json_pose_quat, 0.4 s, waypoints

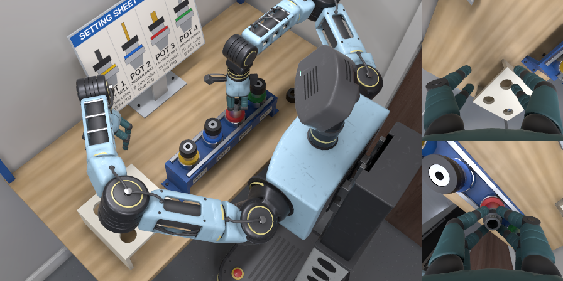R 349 -92 185, 0 0 -100, 66 -75 0, 11, tips 19 -14 131, 19 14 131, -19 14 130, -19 -14 131. L 537 230 202, 0 0 -100, -83 -56 0, 70, tips 19 43 131, 19 -43 131, -19 -43 131, -19 43 131. Base. Camera -91 585 1301, 32 -41 -86, -78 -62 0
{"right": {"position": [0.349, -0.092, 0.185], "rotation": [0.000, -0.936, -0.351, -0.001], "gripper": 0.011, "thumb": [0.019, -0.014, 0.131], "index": [0.019, 0.014, 0.131], "middle": [-0.019, 0.014, 0.130], "ring": [-0.019, -0.014, 0.131]}, "left": {"position": [0.537, 0.230, 0.202], "rotation": [0.000, 0.884, -0.467, 0.002], "gripper": 0.070, "thumb": [0.019, 0.043, 0.131], "index": [0.019, -0.043, 0.131], "middle": [-0.019, -0.043, 0.131], "ring": [-0.019, 0.043, 0.131]}, "base": [0.000, 0.000, 0.000]}

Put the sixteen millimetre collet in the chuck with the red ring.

{"right": {"position": [0.348, -0.094, 0.200], "rotation": [0.000, -0.933, -0.359, 0.000], "gripper": 0.051, "thumb": [0.019, -0.033, 0.131], "index": [0.019, 0.033, 0.131], "middle": [-0.019, 0.034, 0.130], "ring": [-0.019, -0.033, 0.131]}, "left": {"position": [0.537, 0.230, 0.203], "gripper": 0.069, "middle": [-0.019, -0.044, 0.131]}}
